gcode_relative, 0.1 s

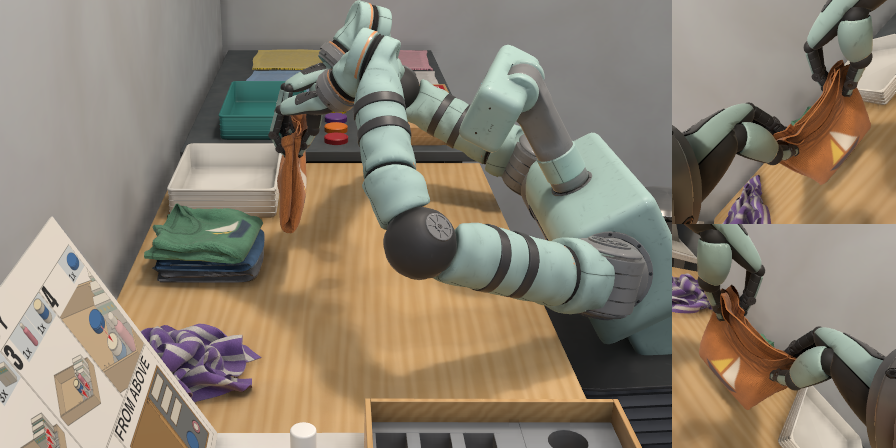R 624 -52 220, 14 18 -97, 96 22 18, 3, tips 13 32 104, 17 48 104, 4 47 106. L 624 53 221, 13 -18 -97, -96 22 -17, 3, tips 14 -32 105, 18 -49 106, 4 -47 105. Base. Camera 563 1362 662, 0 -92 -40, -100 0 0

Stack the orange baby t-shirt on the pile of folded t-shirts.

T1 G91 G1 X5.6 Y0.0 Z-1.6 A0.0 B0.7 C-0.2 S0.0
T2 G91 G1 X6.5 Y0.4 Z-1.4 A0.0 B0.4 C-0.9 S0.0
